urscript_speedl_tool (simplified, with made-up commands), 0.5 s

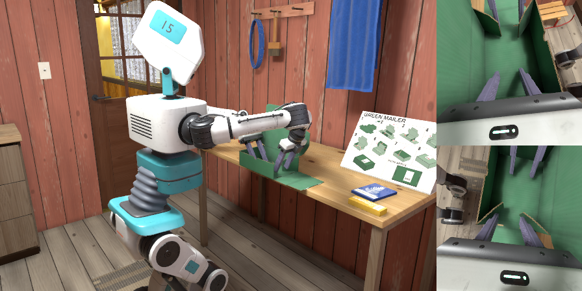R 290 557 1469, -25 91 34, 81 0 59, 60. L 211 577 1613, 34 81 -47, -81 0 -59, 55. Base. Camera 1357, 0 29 96, 100 1 0

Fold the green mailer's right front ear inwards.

right: speedl(in_tool([0.034, -0.017, -0.091, 0.00, 0.12, 0.01]), a=5)
right: rq_move(135)
left: speedl(in_tool([0.000, 0.000, 0.000, 0.00, 0.00, 0.00]), a=5)
left: rq_move(145)
set_base([0.000, 0.000, 0.000])
